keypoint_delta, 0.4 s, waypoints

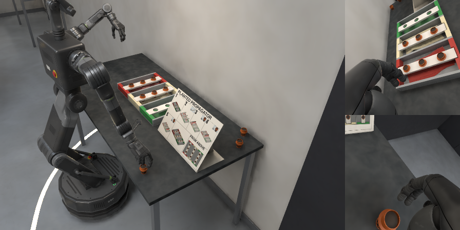R -145 1081 1073, 0 100 0, 82 0 -58, 52, tips 15 13 124, 24 80 125, 6 81 125, -10 40 66, -22 39 60. L -405 823 2118, 0 100 0, -79 0 61, 72, tips 15 -3 124, 24 -90 126, 6 -90 125, -10 -40 66, -21 -39 60. Base. Camera 1157, 0 59 81, 100 -1 0

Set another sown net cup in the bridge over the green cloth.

R500531501504499498496499503t500500500i500500500r500500500l500500500 L500500500504500497497500503t500500500i500499500m500499500r500500500l500500500 B500500500
